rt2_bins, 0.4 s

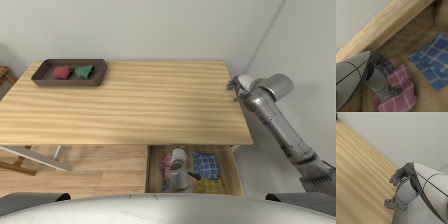R 590 -319 991, 16 2 -99, 98 14 17, 51, tips 13 17 134, 25 84 135, 7 84 135, -11 84 132. L 345 -67 716, 3 0 -100, -100 8 -3, 51, tips 13 -17 134, 25 -85 135, 6 -85 135, -11 -85 131. Base. Head 0 56. Camera 124 -2 1522, 56 0 -83, 0 -100 0

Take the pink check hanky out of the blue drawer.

0 128 128 128 128 128 128 131 128 128 128 128 128 128 128 128 128 128 128 128 130 128 117 128 130 128 129 128 128 128 128 128 128 128 128 128 128 128 128 128 128 128 128 128
